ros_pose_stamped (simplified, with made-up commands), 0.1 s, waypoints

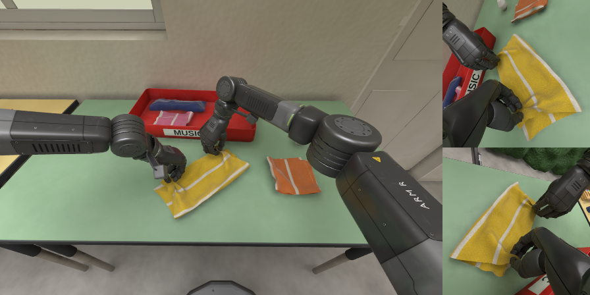R 572 10 40, 20 -15 -97, -59 77 -24, 0, tips 16 43 122, 21 57 125, 4 57 125, -13 53 121, -28 55 109. L 450 156 40, -11 23 -97, -65 72 25, 5, tips 15 -38 124, 21 -58 126, 4 -59 126, -13 -57 121, -28 -59 110. Base. Head 0 40. Camera 139 1 517, 68 0 -73, 0 -100 0
right_pose: {position: {x: 0.5715, y: 0.0104, z: 0.0398}, orientation: {x: -0.324, y: 0.937, z: -0.106, w: 0.069}}
right_gripper: {position: 0.0000}
right_thumb: {thumb_x: 0.0158, thumb_y: 0.0425, thumb_z: 0.1224}
right_index: {index_x: 0.0213, index_y: 0.0572, index_z: 0.1252}
right_middle: {middle_x: 0.0041, middle_y: 0.0574, middle_z: 0.1249}
right_ring: {ring_x: -0.0127, ring_y: 0.0534, ring_z: 0.1215}
right_little: {little_x: -0.0278, little_y: 0.0553, little_z: 0.1093}
left_pose: {position: {x: 0.4498, y: 0.1556, z: 0.0396}, orientation: {x: 0.351, y: -0.927, z: -0.129, w: 0.010}}
left_gripper: {position: 0.0052}
left_thumb: {thumb_x: 0.0147, thumb_y: -0.0379, thumb_z: 0.1239}
left_index: {index_x: 0.0210, index_y: -0.0576, index_z: 0.1255}
left_middle: {middle_x: 0.0037, middle_y: -0.0586, middle_z: 0.1255}
left_ring: {ring_x: -0.0125, ring_y: -0.0568, ring_z: 0.1214}
left_little: {little_x: -0.0279, little_y: -0.0586, little_z: 0.1096}
base: {forward: 0.0000, left: 0.0000, turn_left: 0.000}
head: {pan: 0.001, tilt: 0.698}

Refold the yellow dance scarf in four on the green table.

right_pose: {position: {x: 0.5735, y: 0.0064, z: 0.0438}, orientation: {x: -0.324, y: 0.937, z: -0.106, w: 0.070}}
right_gripper: {position: 0.0188}
right_thumb: {thumb_x: 0.0146, thumb_y: 0.0268, thumb_z: 0.1249}
right_index: {index_x: 0.0212, index_y: 0.0653, index_z: 0.1257}
right_middle: {middle_x: 0.0041, middle_y: 0.0661, middle_z: 0.1258}
right_ring: {ring_x: -0.0127, ring_y: 0.0664, ring_z: 0.1215}
right_little: {little_x: -0.0268, little_y: 0.0662, little_z: 0.1093}
left_pose: {position: {x: 0.4469, y: 0.1585, z: 0.0428}, orientation: {x: 0.351, y: -0.927, z: -0.130, w: 0.010}}
left_gripper: {position: 0.0183}
left_thumb: {thumb_x: 0.0147, thumb_y: -0.0276, thumb_z: 0.1242}
left_index: {index_x: 0.0210, index_y: -0.0657, index_z: 0.1256}
left_middle: {middle_x: 0.0037, middle_y: -0.0650, middle_z: 0.1253}
left_ring: {ring_x: -0.0125, ring_y: -0.0660, ring_z: 0.1214}
left_little: {little_x: -0.0275, little_y: -0.0673, little_z: 0.1094}
base: {forward: 0.0007, left: -0.0002, turn_left: -0.001}
head: {pan: 0.013, tilt: 0.698}
